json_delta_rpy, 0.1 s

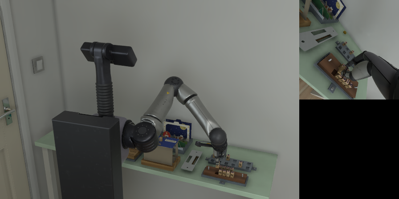R 295 -426 86, 0 0 -100, 100 -7 0, 3, tips 12 27 105, 14 49 106, 6 37 54, -8 35 48. Base. Camera -1073 -602 917, 87 32 -36, 34 -94 -1

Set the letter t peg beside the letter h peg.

{"arm": {"position": {"x": -0.1, "y": 0.0, "z": -7.2}, "grip": 0.00}}
